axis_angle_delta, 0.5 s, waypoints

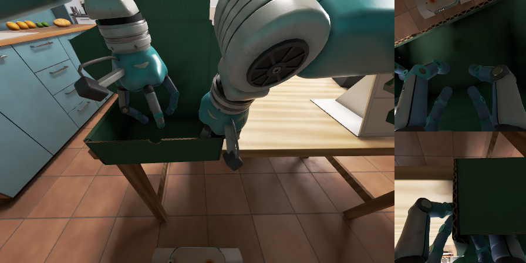R 389 -39 805, 44 6 -90, 60 72 34, 12, tips 0 -14 118, 11 0 117, 0 11 119, -15 0 120. L 393 89 846, 7 -6 -100, -45 89 -8, 39, tips 0 26 123, 29 0 123, 0 -27 123, -26 0 123. Base. Head 0 43. Camera 160 0 1012, 73 0 -68, 0 -100 0

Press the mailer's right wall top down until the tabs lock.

right position: 0.0 0.0 -0.2; rotation: 0.01 0.84 0.54 0.6; gripper: 0.0; thumb: 0.0 0.9 -0.6; index: -1.8 0.0 -1.2; middle: 0.0 -2.5 -1.8; ring: 2.8 0.0 -1.9
left position: 1.2 -3.1 3.0; rotation: -0.16 -0.27 -0.95 20.6; gripper: 2.2; thumb: 0.0 -1.0 0.0; index: -1.0 0.0 0.0; middle: 0.0 0.9 0.0; ring: 1.1 0.0 0.0
base: 0.0 0.0 0.0
head: -0.1 0.0
